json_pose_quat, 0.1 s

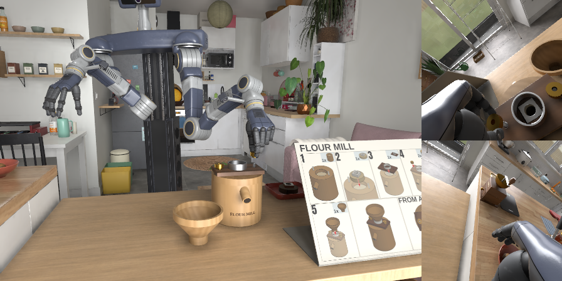R 442 -155 326, 5 0 -100, 100 1 5, 96, tips 15 -12 123, 21 106 124, 4 106 125, -13 107 122, -28 104 102. L 414 474 210, 0 -1 -100, -93 -37 0, 12, tips 15 -28 124, 15 -63 125, 7 -45 62, -10 -43 56, -22 -42 51. Base. Camera 1319 508 401, -97 -19 -17, -19 98 0
{"right": {"position": [0.442, -0.155, 0.326], "rotation": [0.020, 0.703, 0.710, 0.017], "gripper": 0.096, "thumb": [0.015, -0.012, 0.123], "index": [0.021, 0.106, 0.124], "middle": [0.004, 0.106, 0.125], "ring": [-0.013, 0.107, 0.122], "little": [-0.028, 0.104, 0.102]}, "left": {"position": [0.414, 0.474, 0.210], "rotation": [0.004, 0.829, -0.559, 0.001], "gripper": 0.012, "thumb": [0.015, -0.028, 0.124], "index": [0.015, -0.063, 0.125], "middle": [0.007, -0.045, 0.062], "ring": [-0.010, -0.043, 0.056], "little": [-0.022, -0.042, 0.051]}, "base": [0.000, 0.000, 0.000]}

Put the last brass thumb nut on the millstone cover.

{"right": {"position": [0.442, -0.154, 0.325], "rotation": [0.021, 0.703, 0.710, 0.016]}, "left": {"position": [0.416, 0.473, 0.199], "rotation": [0.004, 0.828, -0.560, 0.001], "gripper": 0.000, "thumb": [0.016, -0.042, 0.120], "index": [0.017, -0.049, 0.120], "ring": [-0.010, -0.044, 0.055], "little": [-0.021, -0.041, 0.051]}}
